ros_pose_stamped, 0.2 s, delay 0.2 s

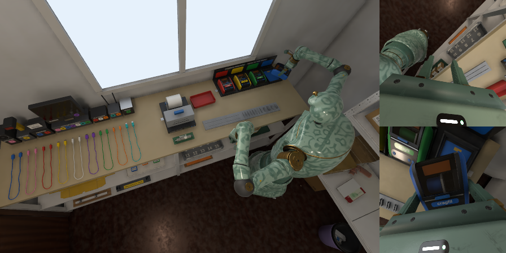R 456 -520 962, 20 3 -98, 12 -99 -1, 107. L 374 294 996, -1 0 -100, 100 3 -1, 43. Base. Camera 339 816 2043, 28 -36 -89, -75 -66 3
right_pose: {position: {x: 0.4555, y: -0.5197, z: 0.9619}, orientation: {x: -0.993, y: -0.060, z: -0.102, w: 0.009}}
right_gripper: {position: 0.1073}
left_pose: {position: {x: 0.3740, y: 0.2938, z: 0.9959}, orientation: {x: -0.696, y: -0.718, z: 0.003, w: 0.003}}
left_gripper: {position: 0.0427}
base: {forward: 0.0000, left: 0.0000, turn_left: 0.000}

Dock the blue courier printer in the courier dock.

right_pose: {position: {x: 0.4985, y: -0.5435, z: 0.9412}, orientation: {x: -0.973, y: 0.204, z: -0.102, w: -0.024}}
right_gripper: {position: 0.0980}
left_pose: {position: {x: 0.3746, y: 0.2947, z: 0.9975}, orientation: {x: -0.696, y: -0.718, z: 0.003, w: 0.002}}
base: {forward: 0.0001, left: 0.0000, turn_left: 0.000}
